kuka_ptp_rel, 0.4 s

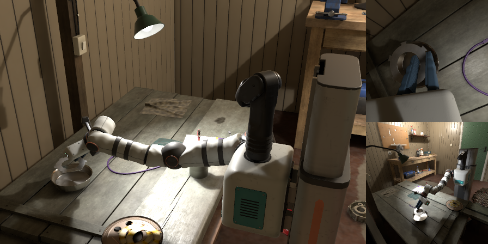R joints 70 -9 31 -21 -63 -152, 720 -189 88, 64 -20 -74, -31 -95 -1, 20. Torso joints 348. Camera -59 866 851, 30 -84 -45, -94 -34 0

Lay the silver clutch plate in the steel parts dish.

PTP_REL {A1 0.23, A2 -0.04, A3 0.53, A4 0.11, A5 -0.71, A6 -0.24}
GRIP(0.2)
SET_torso({t1 -29.4})
